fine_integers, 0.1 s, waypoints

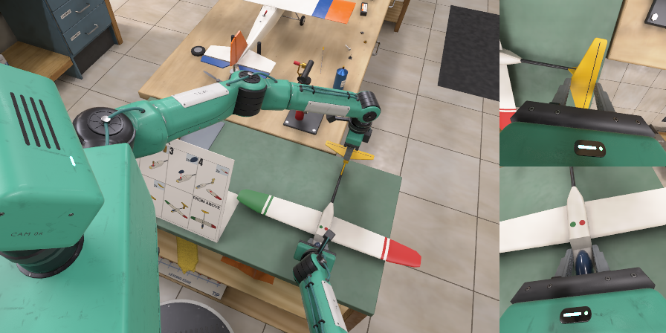R 572 189 21, 39 59 -70, 83 -56 0, 37. L 753 461 121, 0 0 -100, 56 83 0, 47. Base. Camera 275 -209 1065, 11 57 -81, 98 -19 0
57231,18945,2118,-22988,-12222,-9570,3748,75290,46077,12093,-9141,-30036,-23,4673,0,0,0

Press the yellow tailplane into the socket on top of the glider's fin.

57192,18966,2112,-23113,-12101,-9608,2570,75356,46084,11395,-9168,-29956,-39,3605,23,25,-2
